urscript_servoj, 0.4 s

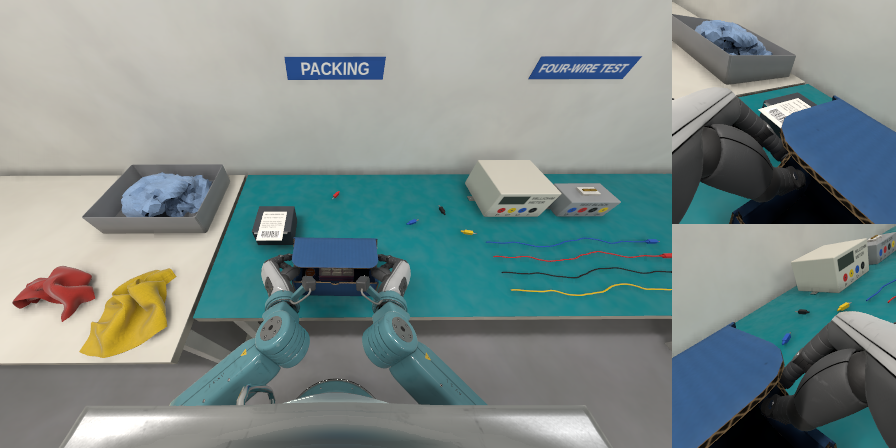R joints -2 13 -45 120 -54 -72 133, 424 -100 120, 76 39 -53, 46 -89 1, 0, tips 14 36 125, 17 55 126, 7 44 66. L joints 2 17 -50 120 -52 -77 137, 425 100 120, 76 -39 -52, -46 -89 0, 0, tips 15 -40 125, 17 -57 126, 6 -44 66. Torso joints 344. Base. Head 0 50. Camera 132 0 615, 64 0 -77, 0 -100 0
servoj([-0.0413, 0.2334, -0.7903, 2.0978, -0.9375, -1.2582, 2.3169]) # right
rq_move(255) # right
set_thumb([0.014, 0.036, 0.125]) # right
set_index([0.017, 0.055, 0.126]) # right
set_middle([0.007, 0.044, 0.066]) # right
servoj([0.0319, 0.2937, -0.8695, 2.0921, -0.9043, -1.3364, 2.3847]) # left
rq_move(255) # left
set_thumb([0.015, -0.040, 0.125]) # left
set_index([0.017, -0.057, 0.126]) # left
set_middle([0.006, -0.044, 0.066]) # left
set_torso([0.344])
set_base([0.000, 0.000, 0.0000])
set_head([-0.0010, 0.8800])

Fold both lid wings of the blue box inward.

servoj([-0.0409, 0.2391, -0.7888, 2.0988, -0.9239, -1.2535, 2.3123]) # right
rq_move(254) # right
set_thumb([0.014, 0.042, 0.123]) # right
set_index([0.018, 0.046, 0.124]) # right
servoj([0.0268, 0.2963, -0.8726, 2.0938, -0.9005, -1.3343, 2.3830]) # left
rq_move(254) # left
set_thumb([0.015, -0.039, 0.125]) # left
set_index([0.016, -0.058, 0.126]) # left
